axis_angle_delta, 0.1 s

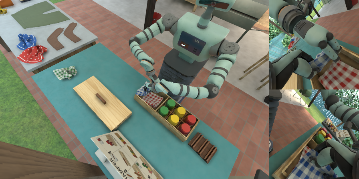R 466 -16 890, 0 0 -100, 3 100 0, 1, tips 13 36 102, 18 48 104, 3 49 104. L 536 -18 890, 0 0 -100, 2 100 0, 1, tips 13 -35 102, 17 -48 104, 4 -49 104. Base. Camera 1000 203 1646, -45 -33 -83, -67 74 7

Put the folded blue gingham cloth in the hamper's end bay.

right position: -0.1 1.3 -0.8; rotation: -0.09 -0.83 -0.55 0.1; gripper: 0.0; thumb: 0.1 0.6 -0.2; index: 0.0 -0.5 -0.2; middle: 0.0 -0.1 0.0
left position: -0.1 1.3 -0.8; gripper: 0.0; thumb: 0.0 -0.4 -0.1; index: 0.0 0.4 -0.1; middle: 0.0 0.1 -0.1
base: 0.0 0.0 0.0
